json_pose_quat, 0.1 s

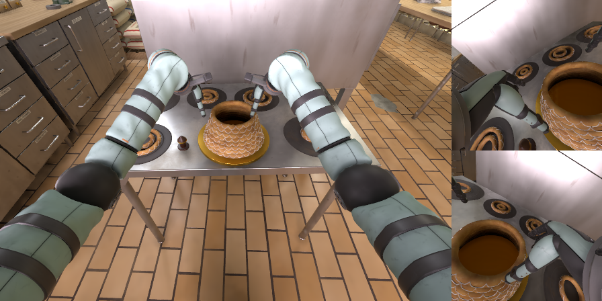R 749 -94 158, 5 33 -94, 99 -12 1, 61, tips 12 -11 103, 13 89 104, 5 37 62. L 749 66 159, 5 -31 -95, -99 -12 -2, 61, tips 12 10 103, 13 -89 104, 5 -37 62. Base. Head 0 33. Camera 202 -11 517, 69 1 -72, 0 -100 -1
{"right": {"position": [0.749, -0.094, 0.158], "rotation": [0.106, -0.738, -0.653, -0.131], "gripper": 0.061, "thumb": [0.012, -0.011, 0.103], "index": [0.013, 0.089, 0.104], "middle": [0.005, 0.037, 0.062]}, "left": {"position": [0.749, 0.066, 0.159], "rotation": [0.099, 0.739, -0.654, 0.124], "gripper": 0.061, "thumb": [0.012, 0.010, 0.103], "index": [0.013, -0.089, 0.104], "middle": [0.005, -0.037, 0.062]}, "base": [0.000, 0.000, 0.000], "head": [0.000, 0.573]}

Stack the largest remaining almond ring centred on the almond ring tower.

{"right": {"position": [0.751, -0.087, 0.156], "rotation": [0.104, -0.739, -0.654, -0.127], "thumb": [0.013, -0.011, 0.103]}, "left": {"position": [0.751, 0.073, 0.157], "rotation": [0.103, 0.739, -0.653, 0.126], "thumb": [0.012, 0.010, 0.104]}, "base": [0.011, 0.036, 0.067], "head": [0.001, 0.574]}
